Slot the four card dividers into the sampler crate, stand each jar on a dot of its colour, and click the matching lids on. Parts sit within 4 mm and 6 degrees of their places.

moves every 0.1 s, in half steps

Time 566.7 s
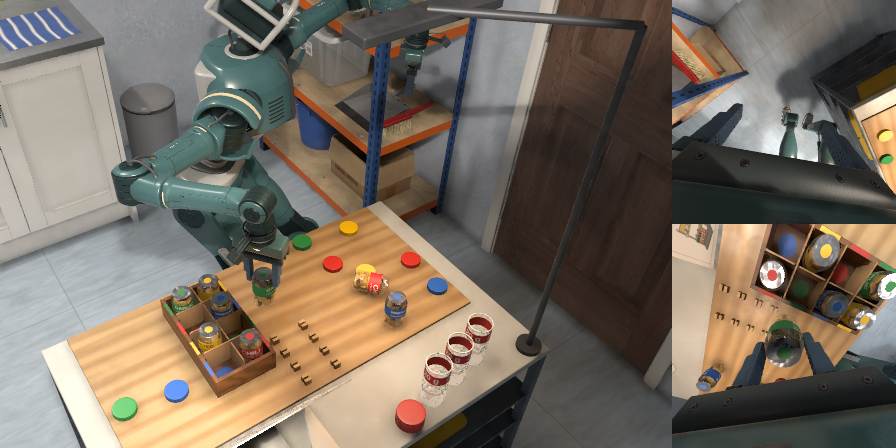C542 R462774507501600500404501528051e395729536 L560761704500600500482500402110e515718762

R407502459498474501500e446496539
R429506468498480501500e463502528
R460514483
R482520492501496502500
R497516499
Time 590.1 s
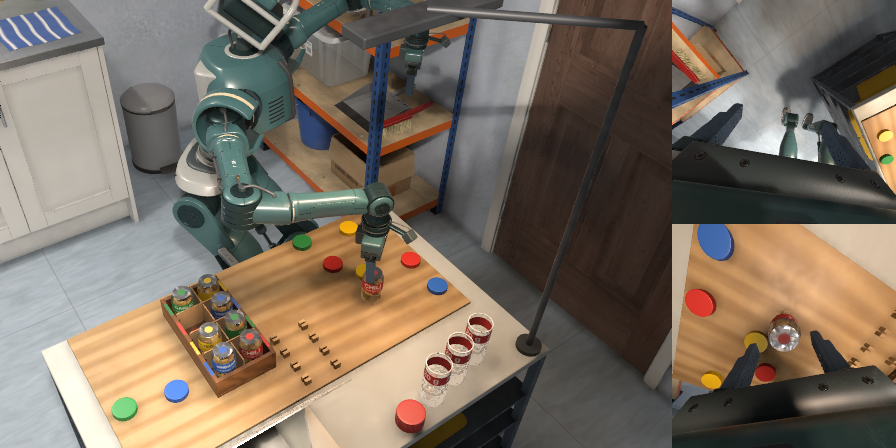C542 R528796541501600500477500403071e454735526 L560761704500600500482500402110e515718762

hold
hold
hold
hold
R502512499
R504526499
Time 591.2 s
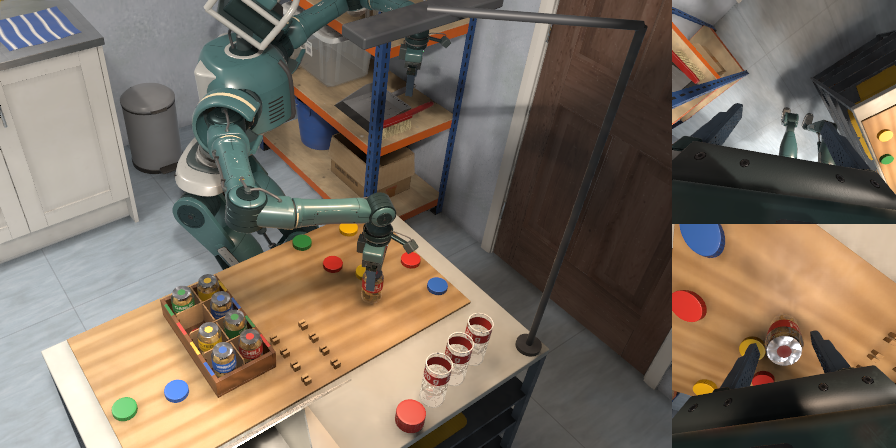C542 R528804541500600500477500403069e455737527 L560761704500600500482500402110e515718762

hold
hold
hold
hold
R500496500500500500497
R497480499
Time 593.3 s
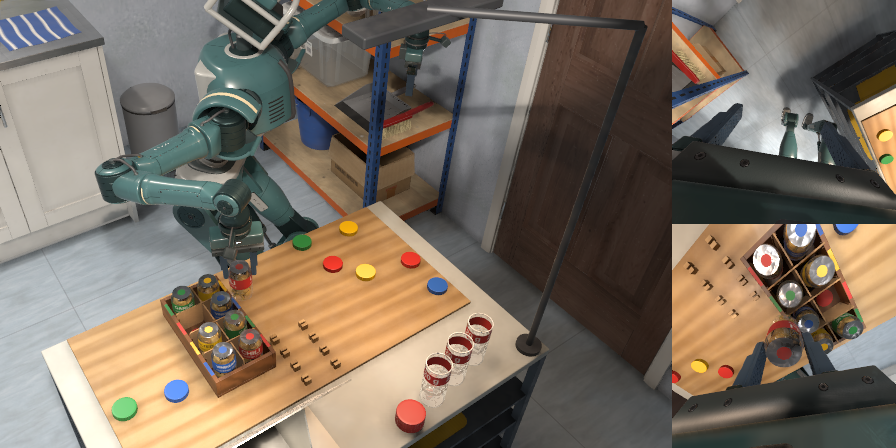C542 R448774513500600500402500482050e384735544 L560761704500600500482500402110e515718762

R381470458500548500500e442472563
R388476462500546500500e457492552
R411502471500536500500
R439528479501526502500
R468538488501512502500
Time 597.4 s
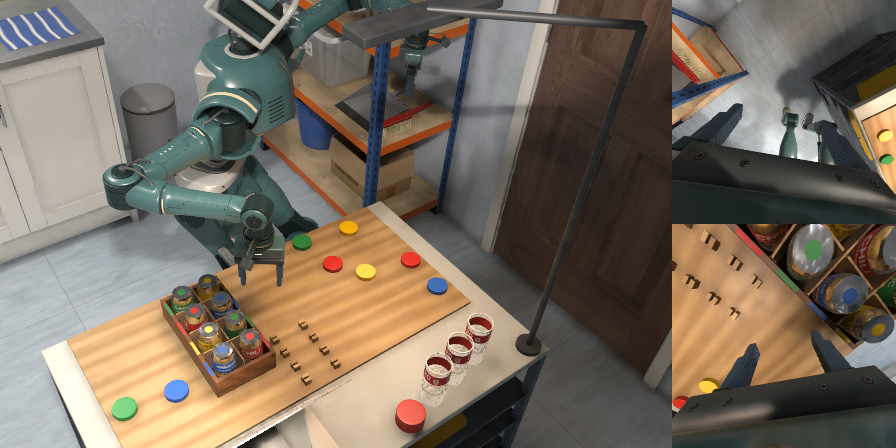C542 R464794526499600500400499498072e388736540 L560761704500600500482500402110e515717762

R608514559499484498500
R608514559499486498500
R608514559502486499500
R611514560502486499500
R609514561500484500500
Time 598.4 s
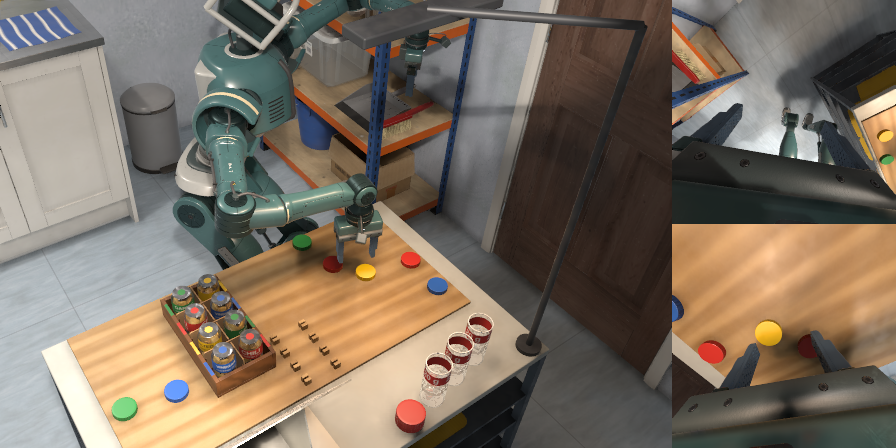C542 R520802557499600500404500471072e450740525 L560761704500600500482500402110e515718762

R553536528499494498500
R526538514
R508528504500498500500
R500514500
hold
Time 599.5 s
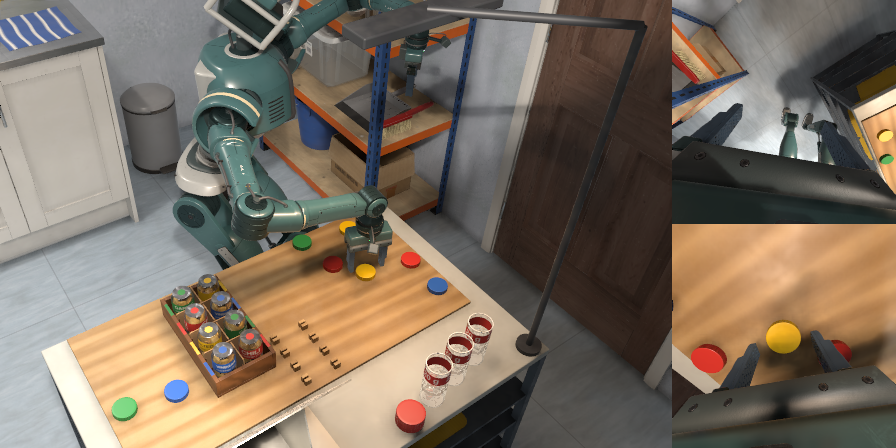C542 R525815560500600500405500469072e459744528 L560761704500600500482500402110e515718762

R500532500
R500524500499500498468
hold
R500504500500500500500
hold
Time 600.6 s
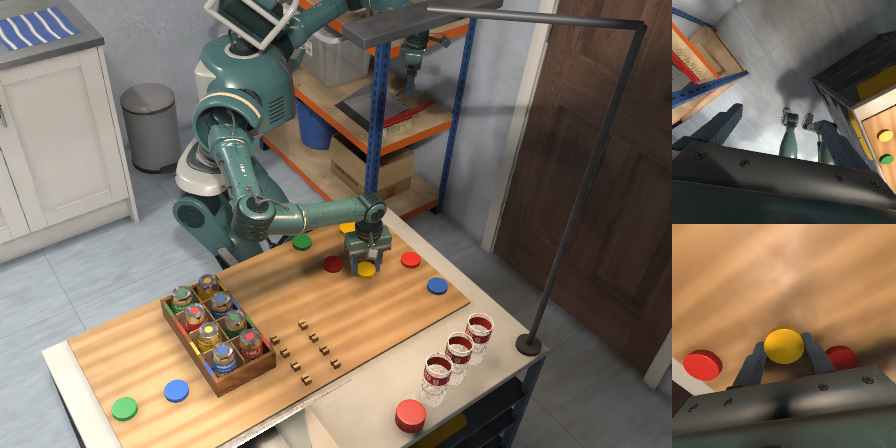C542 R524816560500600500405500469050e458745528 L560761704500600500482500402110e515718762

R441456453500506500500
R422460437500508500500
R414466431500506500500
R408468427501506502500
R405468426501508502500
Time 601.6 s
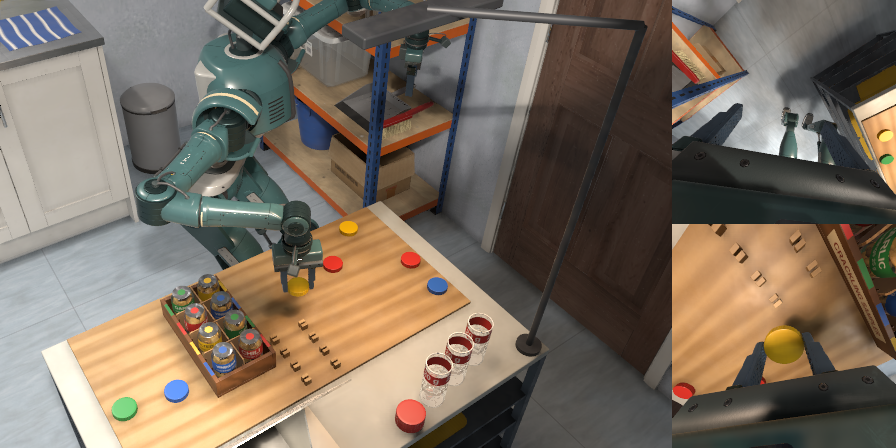C542 R480797524501600500402501482050e405737530 L560761704500600500482500402110e515718762

R408468427501508502500e430498536
R408468427500508500500
R408468429500508500500
R408468427498508501500
R410470428499506503500
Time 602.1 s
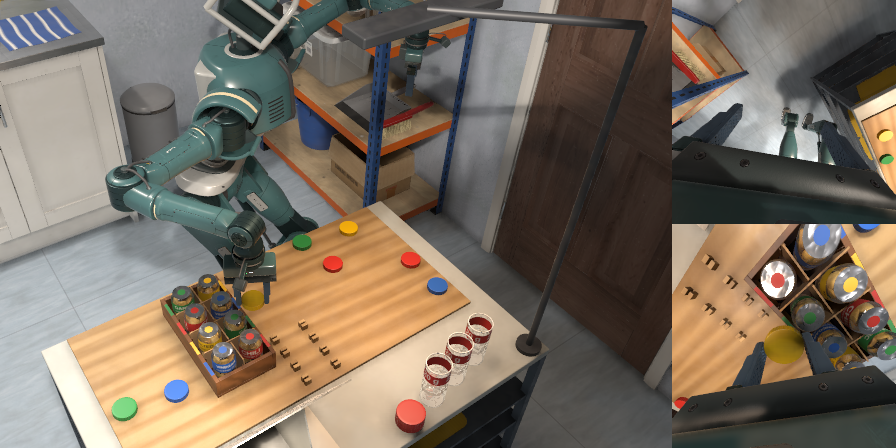C542 R456789505501600500401501489050e389735539 L560761704500600500482500402110e515718762

R411470430501506502500e475502520
R417472434500508500500
R431480444
R444490456498504501500
R468504475
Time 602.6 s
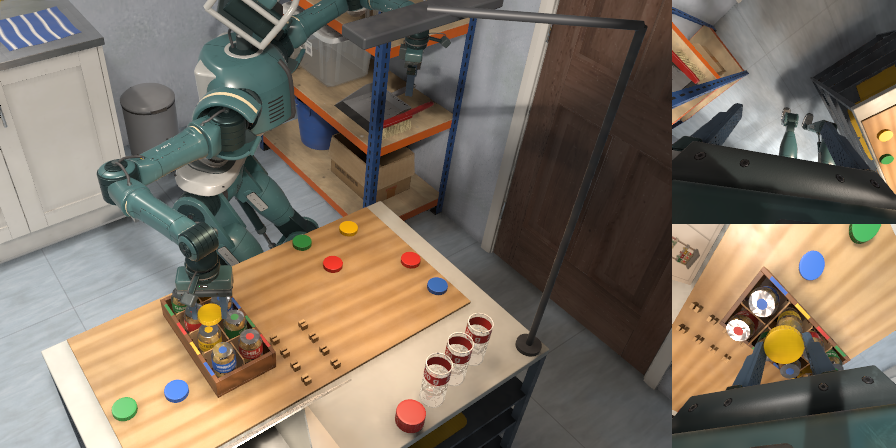C542 R436783489501600500400501494050e385735543 L560761704500600500482500402110e515717762

R488516490
R499516496501502502500
R502510499
R503504501500500500500
hold
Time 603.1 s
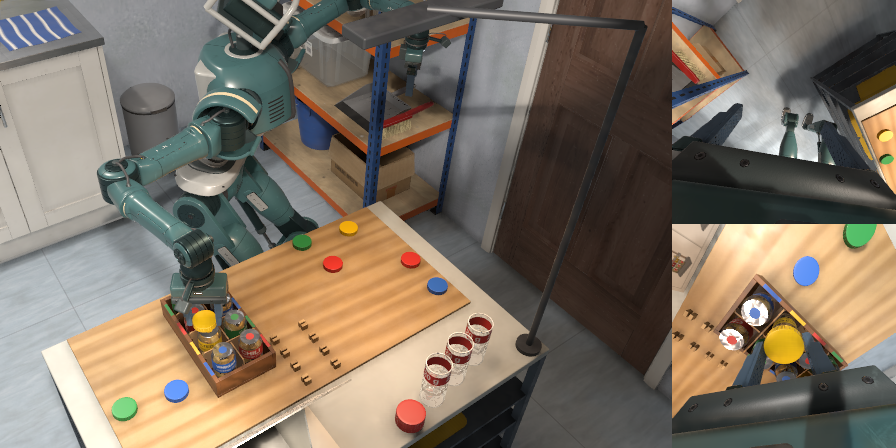C542 R435785487500600500400500495050e385735543 L560761704500600500482500402110e515717762

hold
hold
R503516514
R503534526
R503544520e487516511
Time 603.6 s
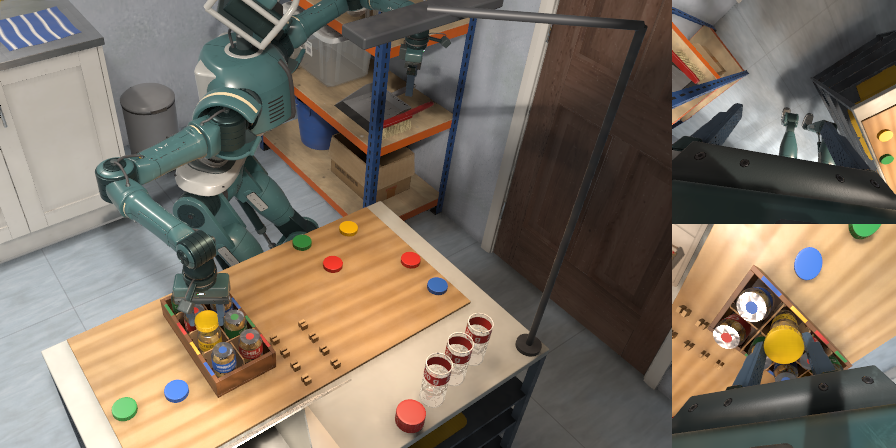C542 R435790491500600500400500495050e383735544 L560761704500600500482500402110e515717762

R500544506500504500500
R500534500500524500500
R500522500500544500500
R500514500500552500500
R502514499500548500500
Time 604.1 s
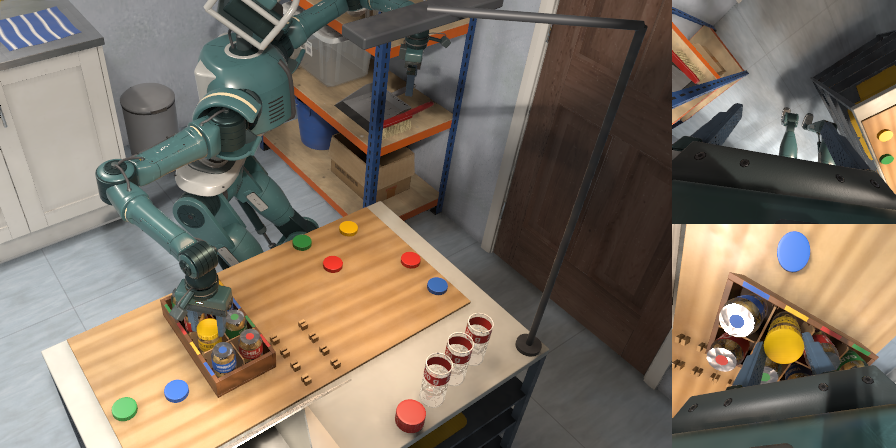C542 R435797491500600500403500525050e383737545 L560761704500600500482500402110e515718762

R500518500502532499500e498506501
R500522500500516500500e499508498
R500528500500506500500e501510502
R502534499
R499536498
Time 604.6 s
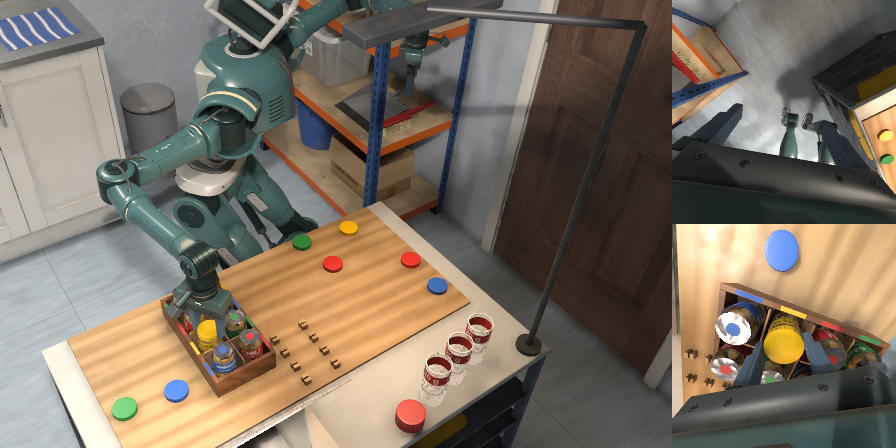C542 R435798491500600499407500537051e383737545 L560762705500600500482500402110e515718762

R499532498
R500512500
R500492500
R500482500
R500478500
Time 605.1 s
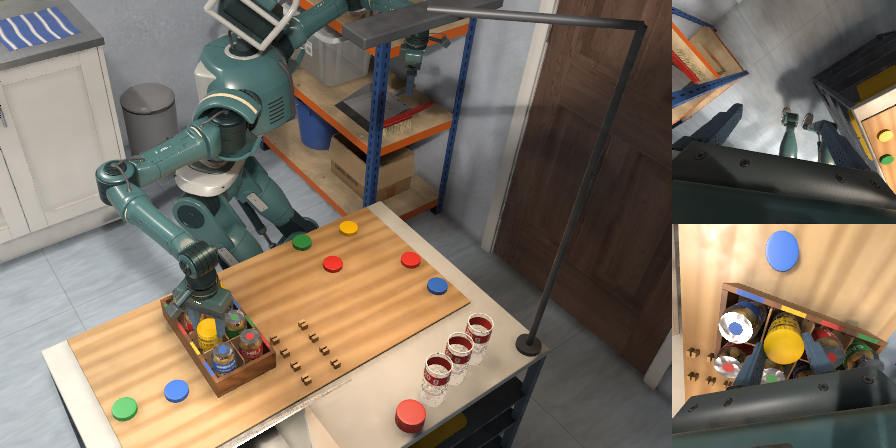C542 R435796491500600500407500536050e383737545 L560761704500600500482500402110e515718762

R498486501
R500494500
hold
hold
hold
R499506498
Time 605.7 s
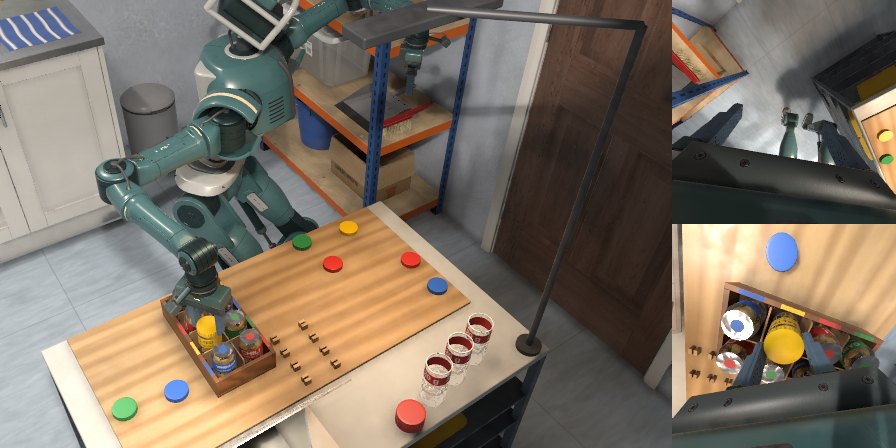C542 R435795491500600500407500536050e383736545 L560761704500600500482500402110e515718762

R497510497
R497514497
R499514498
R500512500
R500510500500500500511
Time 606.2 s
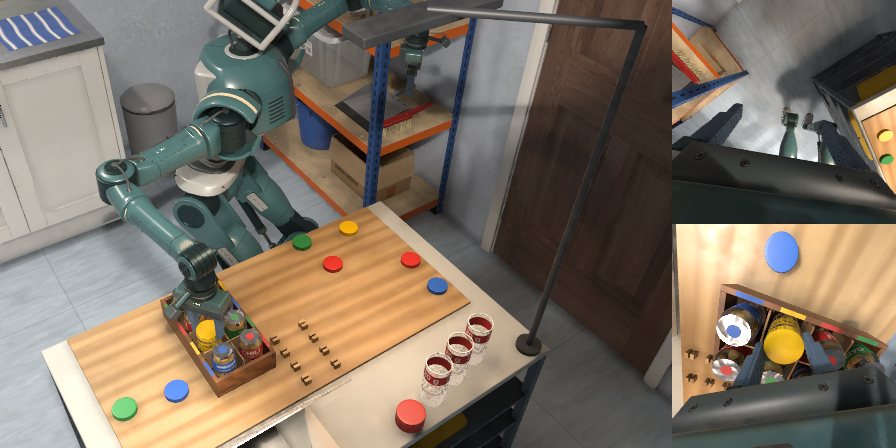C542 R435798490500600500407500536050e383737545 L560761704500600500482500402110e515718762

hold
hold
hold
R501496502
R501482502e498504501
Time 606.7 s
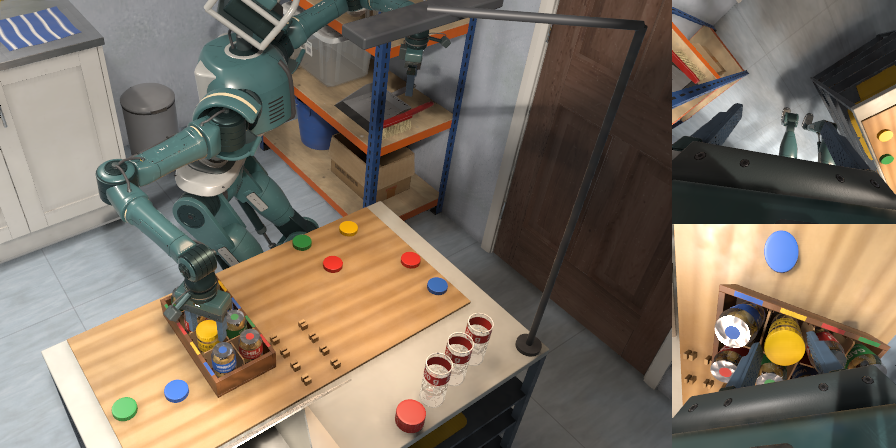C542 R435798491500600500407500536061e383737545 L560761704500600500482500402110e515718762

R505464502e499504498
R528452518500498500500
R553452536500494500510
R579474554500490500500
R596498565500490500500
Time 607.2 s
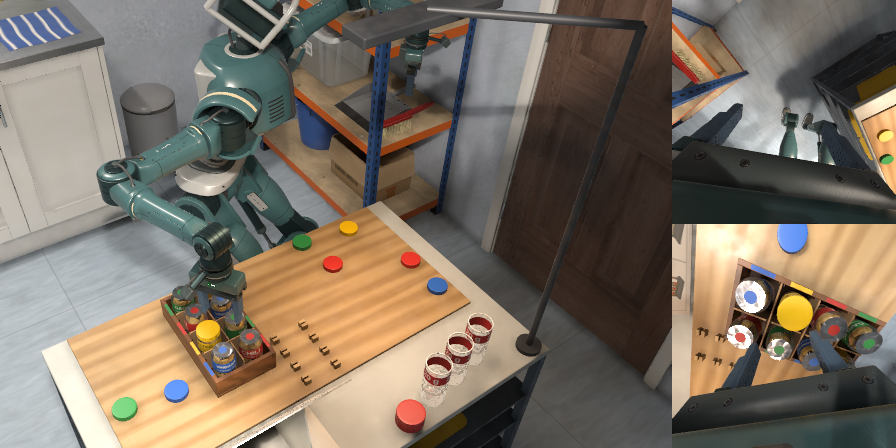C542 R445789497500600499405500533071e385736543 L560761704500600500482500402110e515717762

R604512569500490500500e543506465
R606514570502490499500
R606514570502490499500
R604512571500490500500
R604512571500490500500
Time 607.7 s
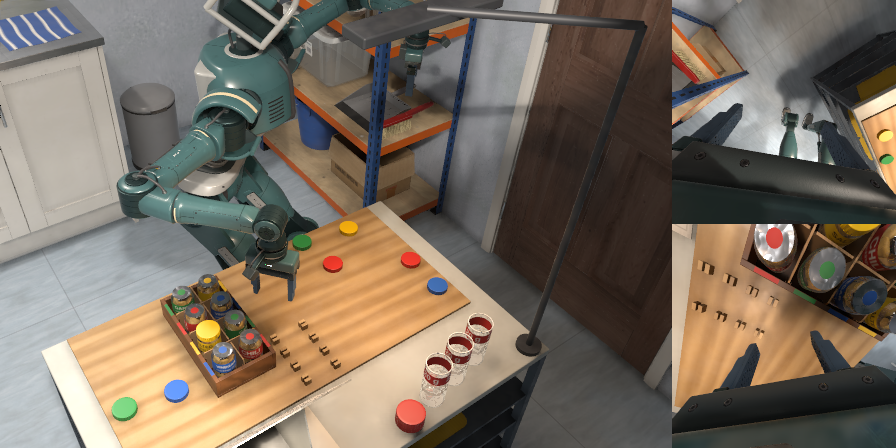C542 R472792516500600500403500524071e399736533 L560761704500600500482500402110e515718762

R604512571500490500500
R604512569502488499500
R606512570501488497500
R606512570501490497500
R604512569500490500500
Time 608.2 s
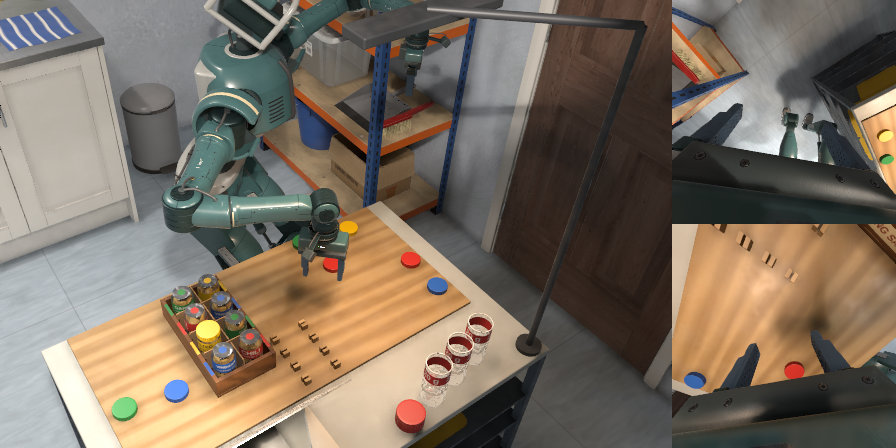C542 R500795535500600500401500514071e425738525 L560761704500600500482500402110e515718762

R604512569500490500500
R604512571499490498500e620508503
R604512569499490498500e615504514
R606510570499488498500
R604512569500488500500
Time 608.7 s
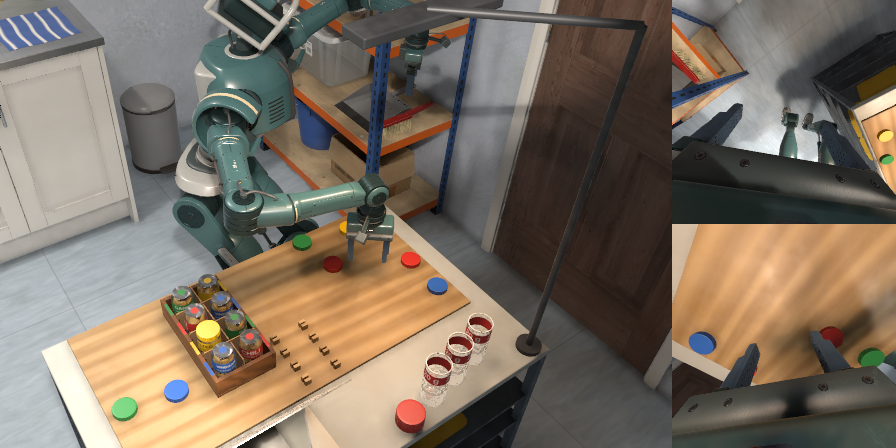C542 R527799554500600499400500505071e457740527 L560761704500600500482500402110e515718762

R602514570502490499500
R599512568502490499500
R593514564499490498500
R575524549499492498500
R552538532
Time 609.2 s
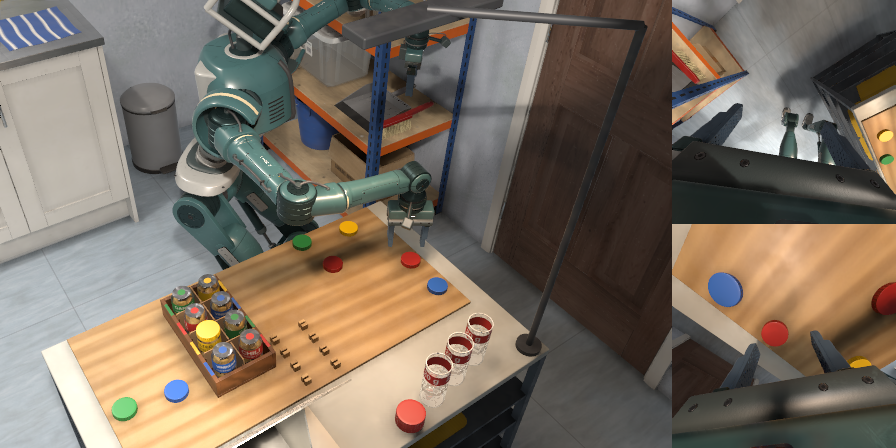C542 R552803571500600500400500496071e483743541 L560761704500600500482500402110e515718762

R524538515
R508530505
R502514499
R500506500500498500500
hold
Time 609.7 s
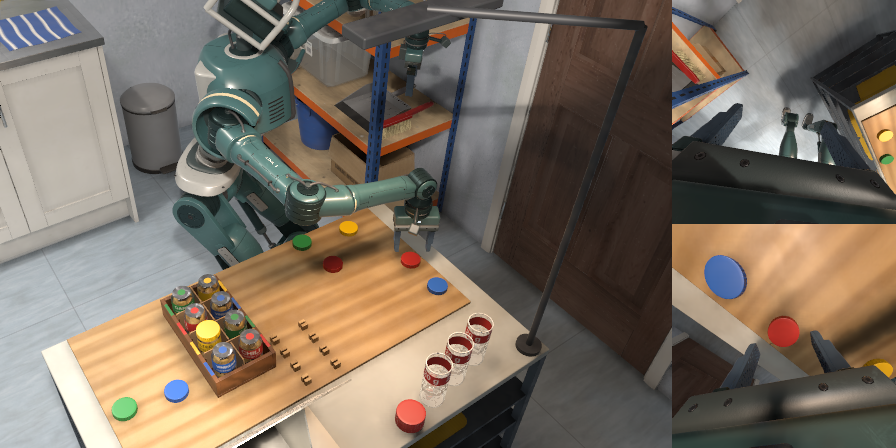C542 R555809573500600500400500495071e486746543 L560761704500600500482500402110e515718762

hold
R499514498
R501530497
R502542499
R502542499
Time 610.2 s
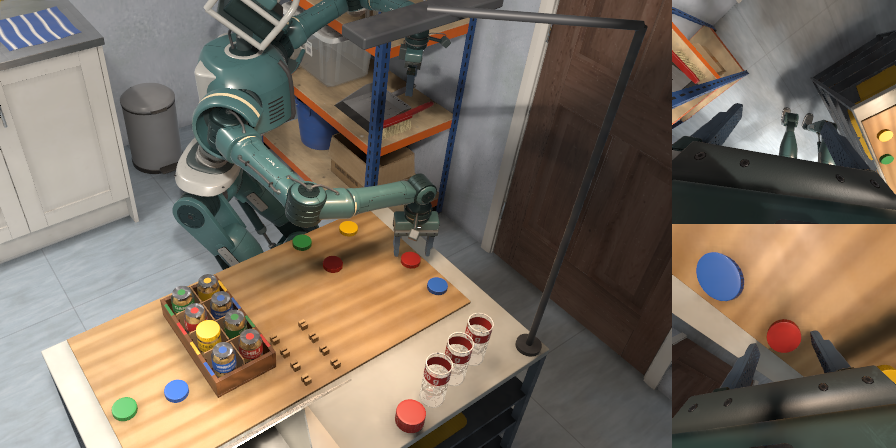C542 R555814573500600500400500495071e487748544 L560761704500600500482500402110e515718762

R500534500
R500522500499500498468
R500512500
hold
hold
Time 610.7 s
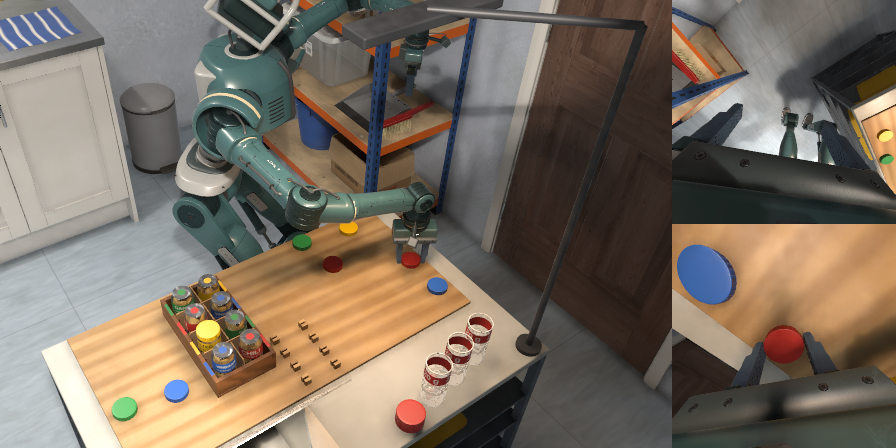C542 R555820573500600500400500495053e487750545 L560761704500600500482500402110e515718762

hold
hold
R500496500
R497482499
R492466495
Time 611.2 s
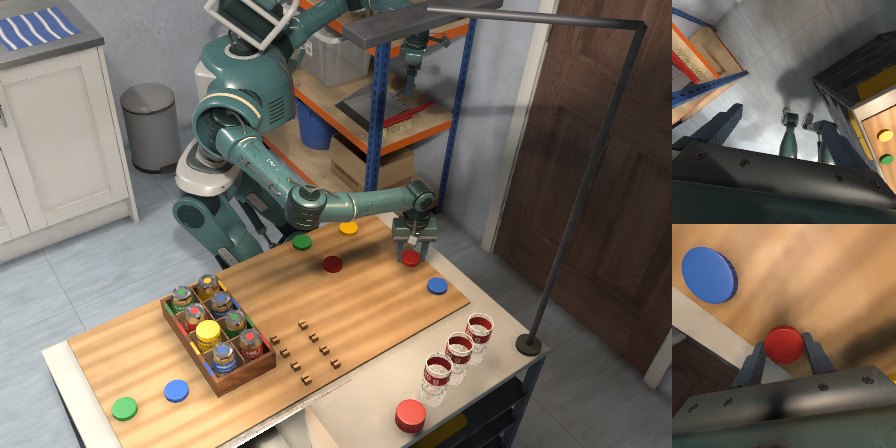C542 R555817573501600500400501495050e487750544 L560761704500600500482500402110e515718762

R469458473
R443460448
R423464428e420474444
R414468420e410474445
R411470419
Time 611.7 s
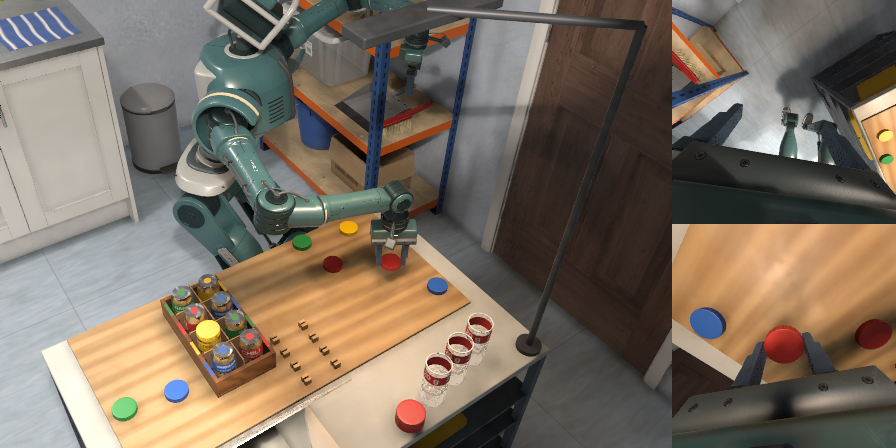C542 R538808557501600500400501495050e470743532 L560762704500600500482500402110e515718762

R409472420
R411470419
R411472419
R411472419
R409470420
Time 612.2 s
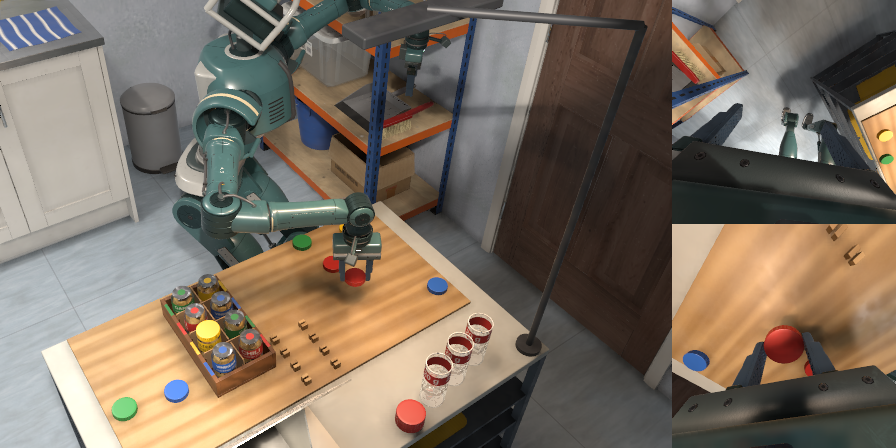C542 R514800535501600500400501495050e442740524 L560761704500600500482500402110e515718762

R409472420
R411472419
R411472419
R411470419
R411470419
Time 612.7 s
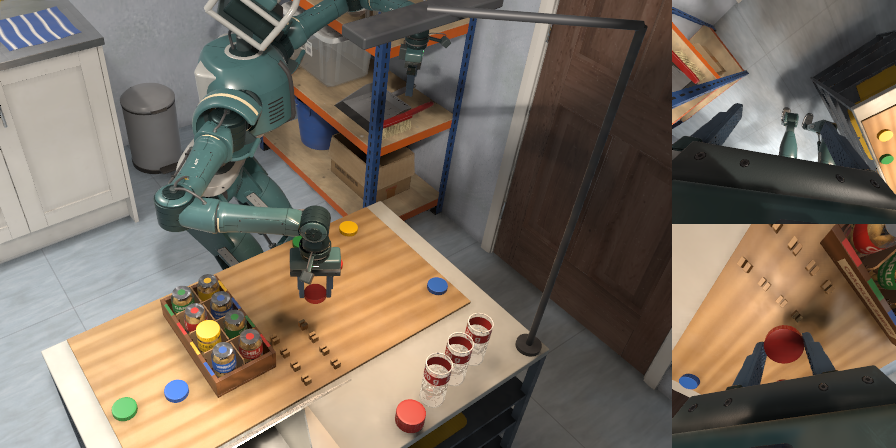C542 R491792513501600500400501495050e418737526 L560761704500600500482500402110e515718762

R411472419
R411472419
R412472421
R415472422e462502514
R418476425e472506512
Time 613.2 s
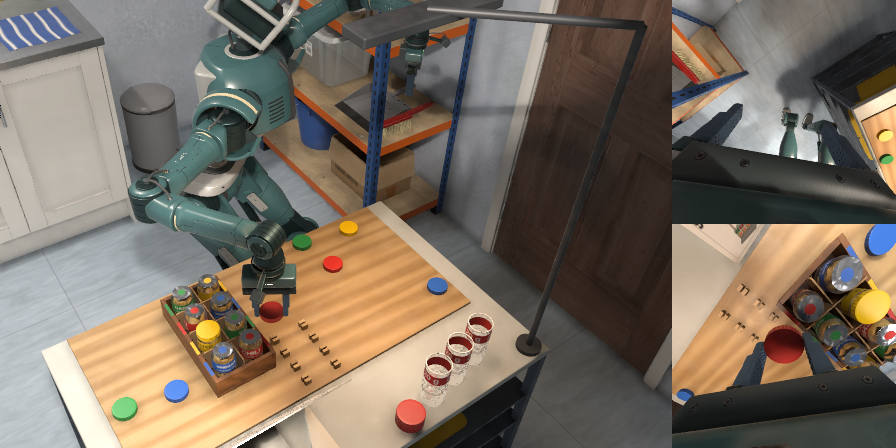C542 R468784492501600500400501495050e404736531 L560761704500600500482500402110e515718762

R431484440e482504509
R444492452
R471504472
R489516487
R499516496
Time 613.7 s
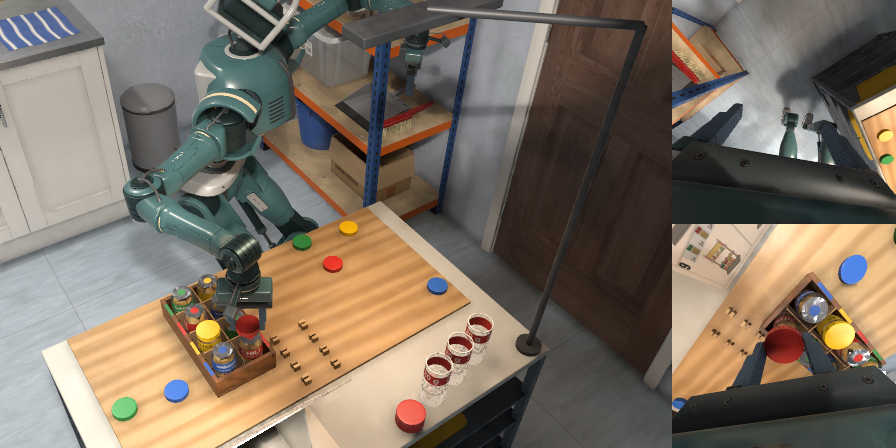C542 R458785483500600500400500495050e401737532 L560761704500600500482500402110e515718762

R500508500
R501504502
hold
hold
hold
R500516513
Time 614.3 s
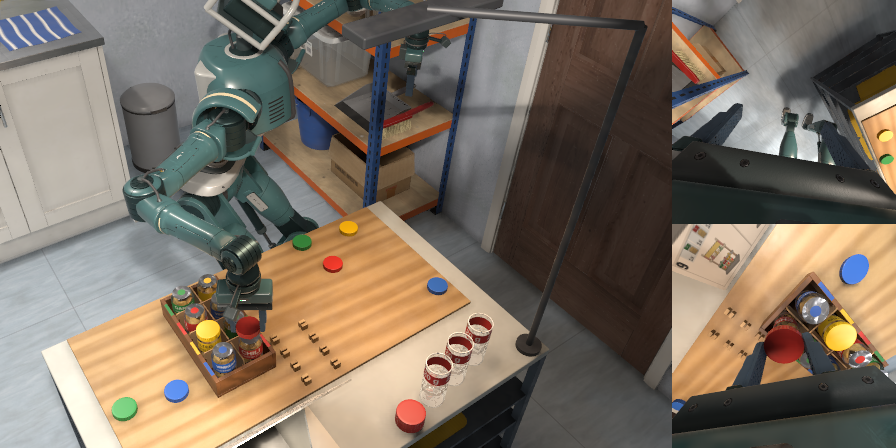C542 R458785484500600500400500495050e401737532 L560761704500600500482500402110e515718762

R500534523
R500544519
R500544506500504500500
R500534500500524500500
R500522500500544500500e499506498
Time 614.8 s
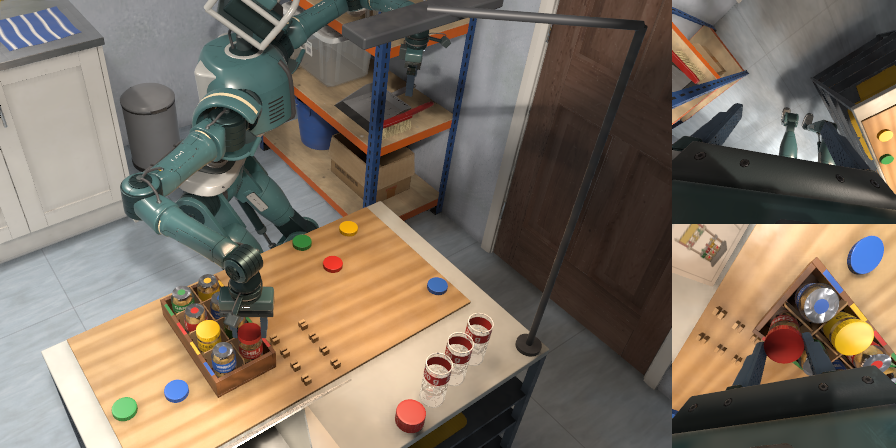C542 R458795487500600500400500502050e399736533 L560761704500600500482500402110e515718762

R500516500500554500500
R502514499500550500500
R500518500500532500500
R500520500500514500500
R499528498
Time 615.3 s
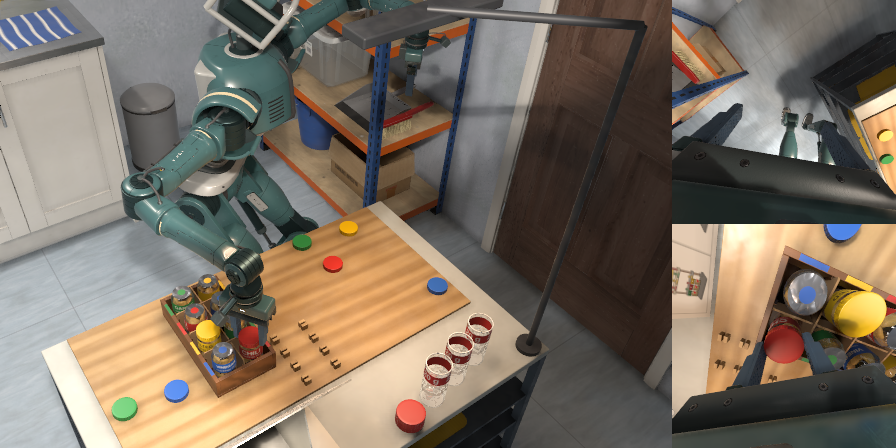C542 R458798487500600499406501535050e399737533 L560761704500600500482500402110e515718762

R499534498503502501500
R499534498
R500532500
R500512500
R499494498
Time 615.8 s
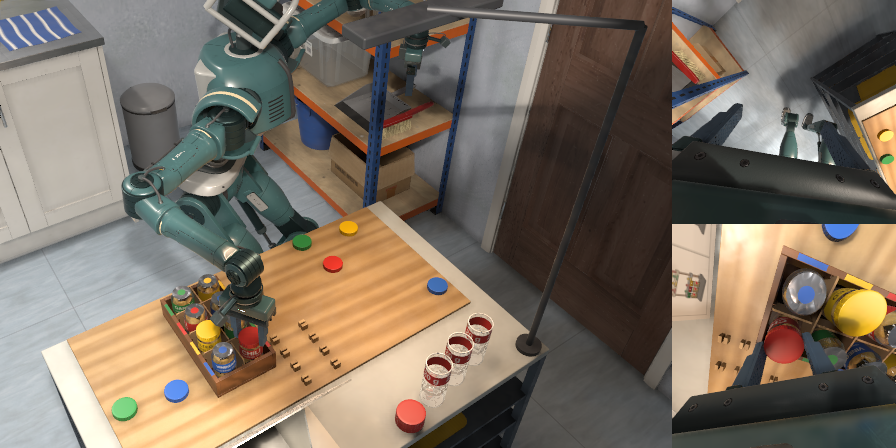C542 R458798487500600499407500537050e399737533 L560762704500600500482500402110e515718762

R500482500
R498478501
R499486503
hold
R500498500
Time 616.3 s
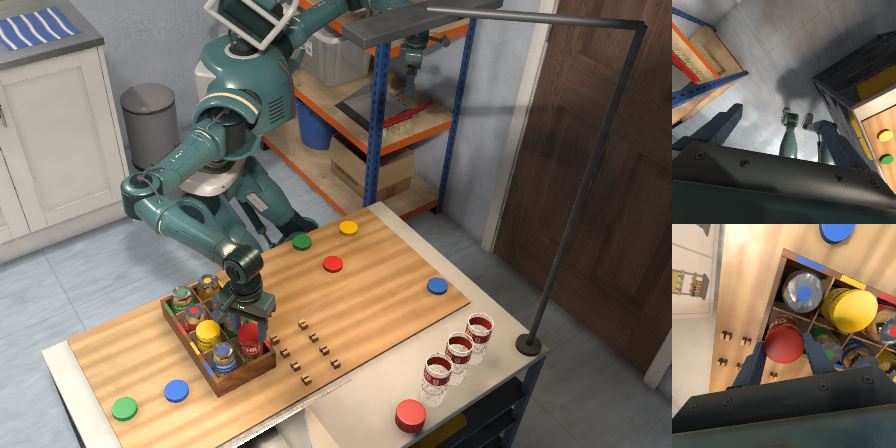C542 R458795487500600500407500536050e399736533 L560761704500600500482500402110e515718762

hold
hold
hold
R499504498
R499510496
R499514498
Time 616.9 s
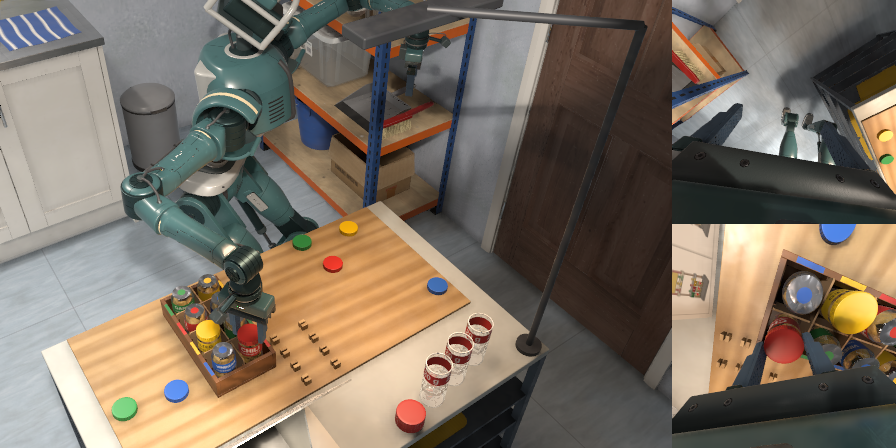C542 R458796487500600500407500536050e399736533 L560761704500600500482500402110e515718762

R500516500e496506501
R500514500e498508501
R500508500499500498511
R500504500
hold
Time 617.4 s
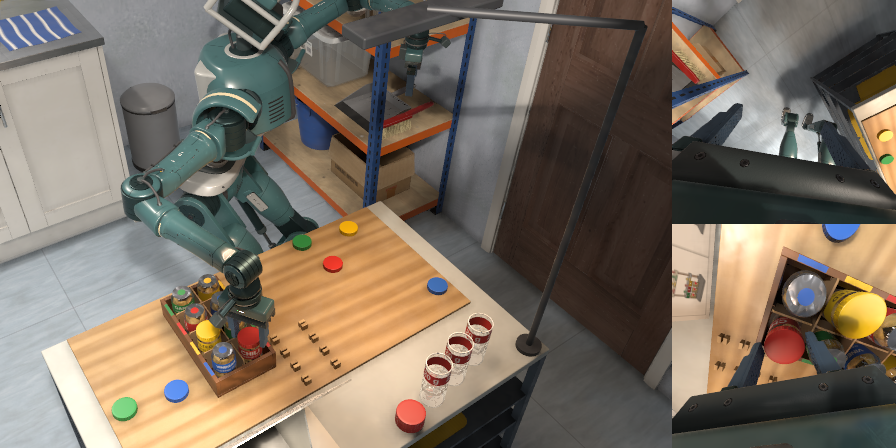C542 R458798487500600500407500536062e399737533 L560761704500600500482500402110e515718762

hold
R500498500
R500482500
R508464504500500500510
R540466522501496502500
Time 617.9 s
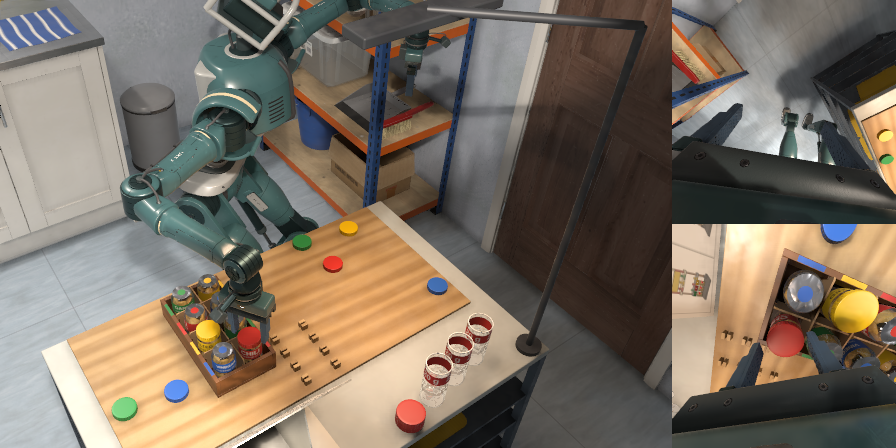C542 R459794487501600500407501536066e399737533 L560761704500600500482500402110e515718762

R577480542501492502500
R601498555500488500500
R609508561500488500500
R614514563500488500500
R617514564500488500500
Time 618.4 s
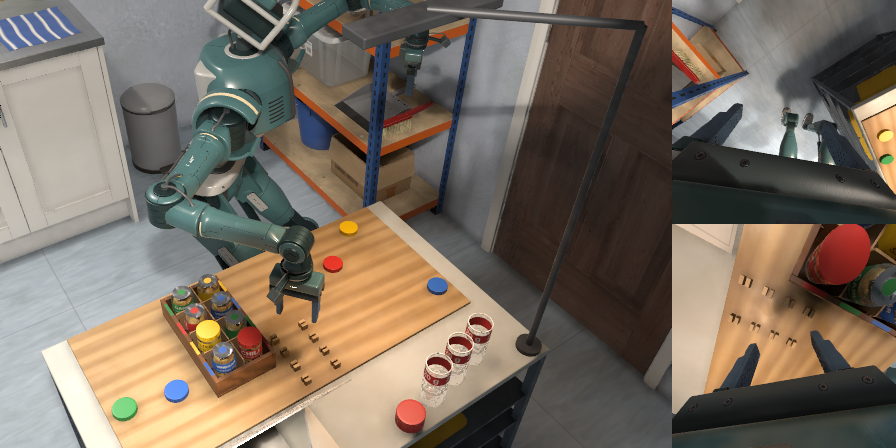C542 R487794503500600500403500526071e413737527 L560761704500600500482500402110e515718762

R617512564500488500500
R615512565500488500500
R614514563499488498500
R616514562499488498500e605504496
R614512563500488500500e608500504
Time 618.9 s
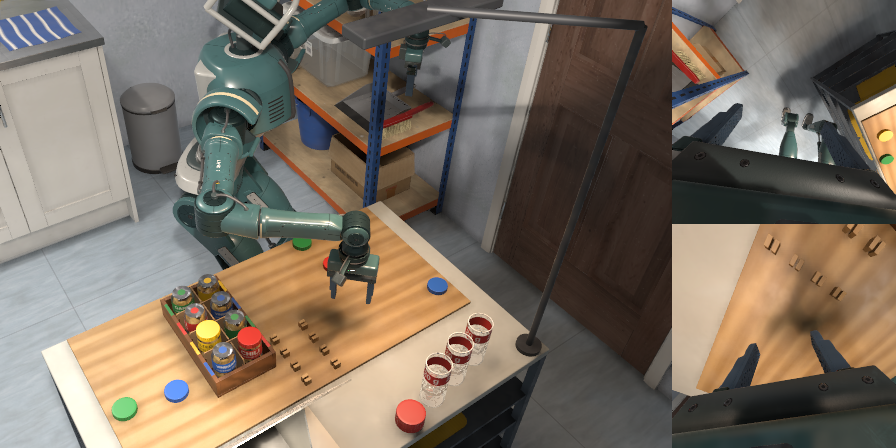C542 R517798520500600500401500515071e439739524 L560761704500600500482500402110e515717762

R614512563500488500500
R614512563501488497500
R612512564501488497500
R615514565500486500500
R615514565500486500500
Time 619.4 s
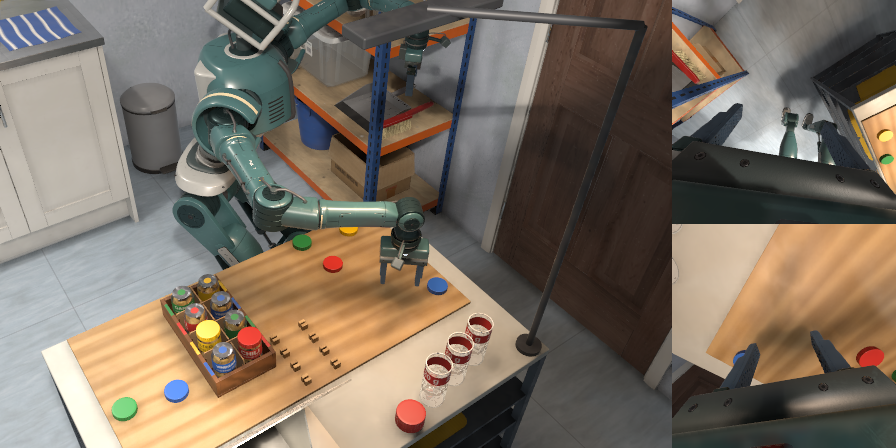C542 R547802537499600500400499504071e469740532 L560761704500600500482500402110e515718762

R612514564499488498500
R606514558499490498500
R588516549499490498500
R569522539500492500500
R539526520
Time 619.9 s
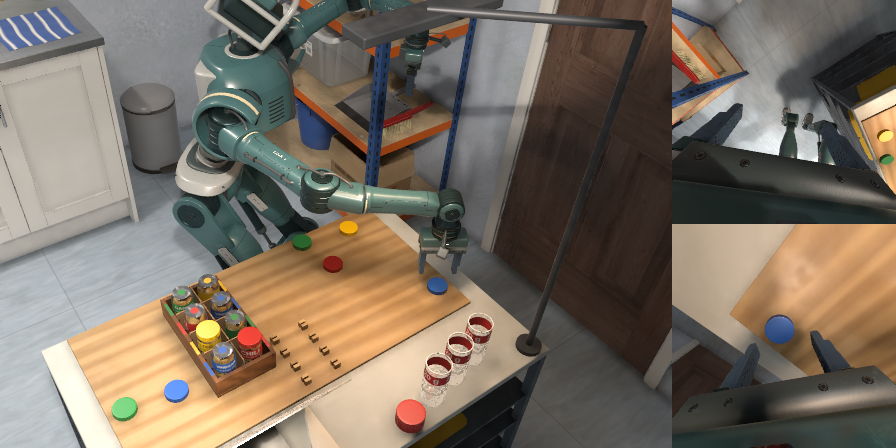C542 R570806550499600500400499495071e494743551 L560761704500600500482500402110e515718762

R515526505
R504516499499500498500
hold
R500500500
hold
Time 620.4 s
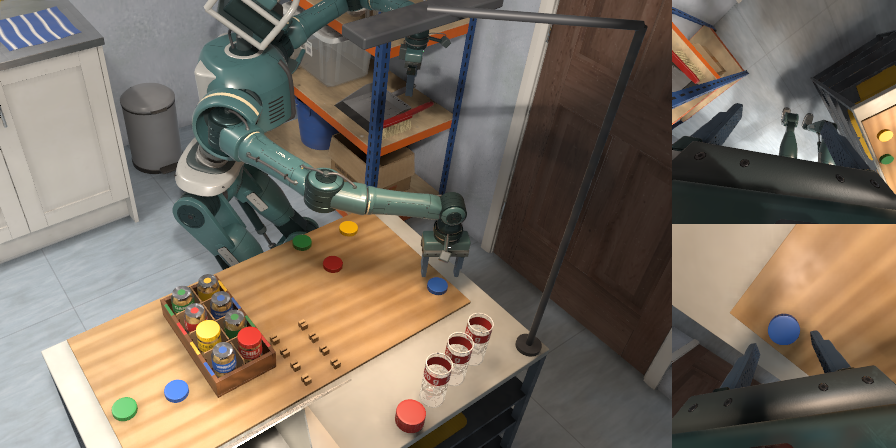C542 R571809551500600500400500495071e497745554 L560761704500600500482500402110e515718762

hold
hold
R499514498
R499530496
R498542494
R499542496
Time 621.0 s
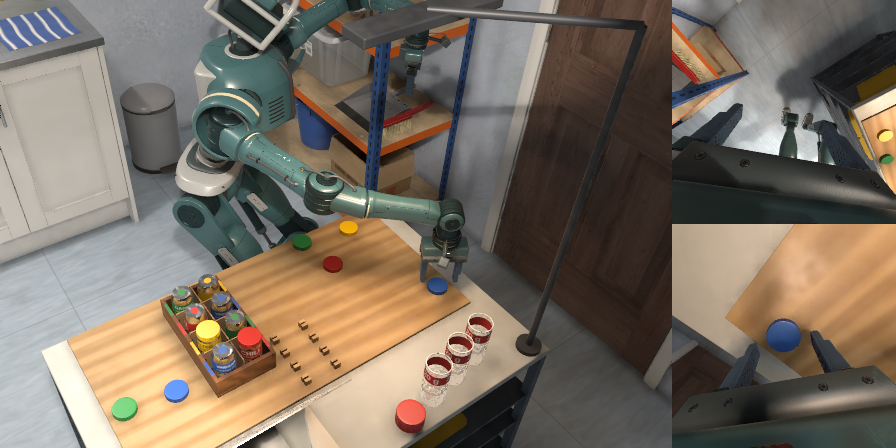C542 R571814550500600500400500495071e497748554 L560761704500600500482500402110e515718762

R501534497
R500524500500500500468
R500510500
R500504500
hold
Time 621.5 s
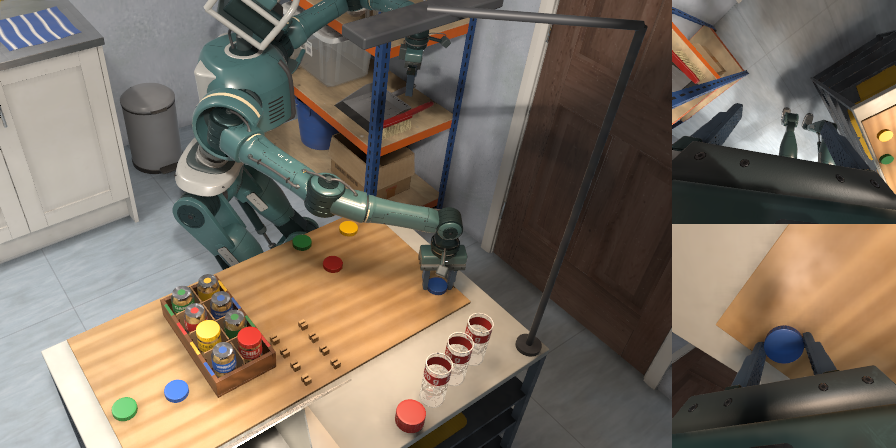C542 R571820549500600500400500495051e497750556 L560761704500600500482500402110e515718762

hold
hold
R500498500
R498482501
R490464497
R459456487
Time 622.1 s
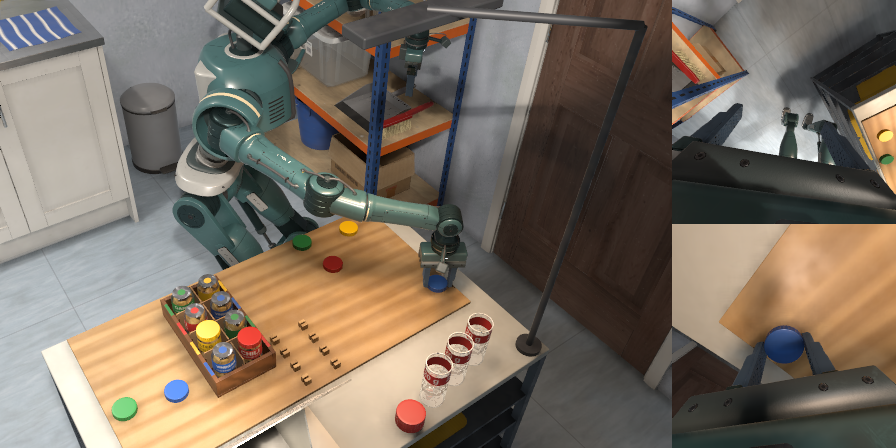C542 R570816549500600500400500495050e496749554 L560761704500600500482500402110e515718762

R424458477500500500500
R397464467
R385468465
R379472465
R377472466e382476443
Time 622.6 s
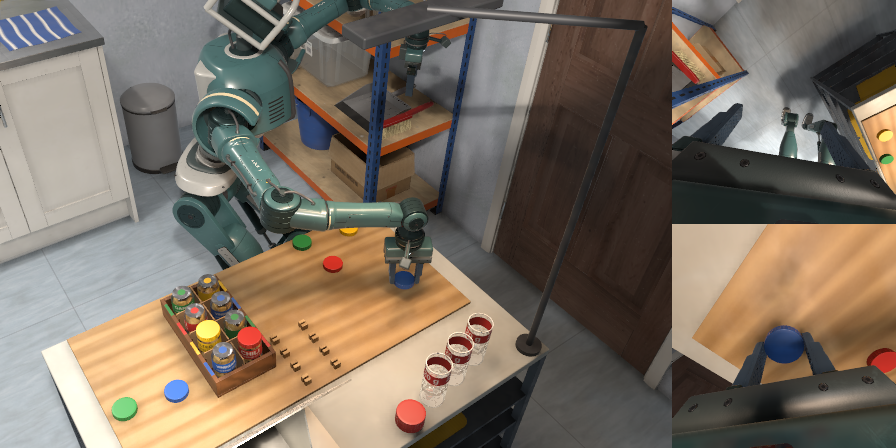C542 R545807542501600500400501495050e470743532 L560761704500600500482500402110e515718762

R377472466
R377472466
R376472464
R378470463
R376470464
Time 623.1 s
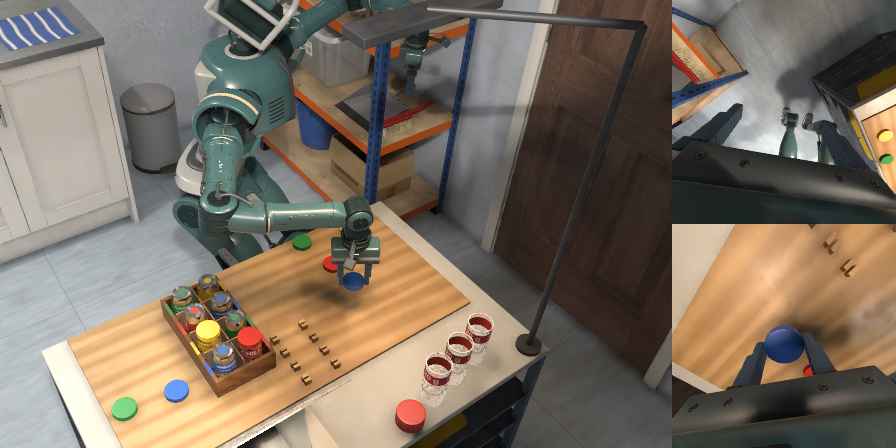C542 R513799532501600500400501495050e438739524 L560761704500600500482500402110e515718762

R379472465
R379472465
R376472464
R377472466e384498538
R380472467498500501500e392500549
